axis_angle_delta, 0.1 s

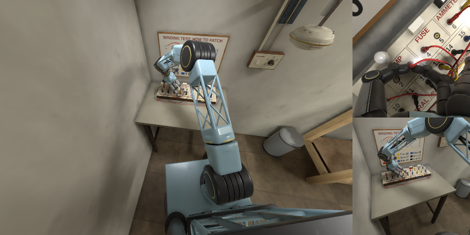R 898 103 54, 14 -39 -91, -91 -42 4, 3, tips 0 -15 158, 30 126 155, 0 11 161, -30 122 159. Base. Camera 12 195 787, 58 -7 -81, -12 -99 0

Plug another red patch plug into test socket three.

position: 0.0 0.0 -0.3; rotation: 0.32 -0.89 -0.31 0.3; gripper: 0.0; thumb: 0.0 1.4 -0.9; middle: 0.0 -2.3 -1.6; ring: 0.0 -0.1 0.1
base: 0.0 0.0 0.0
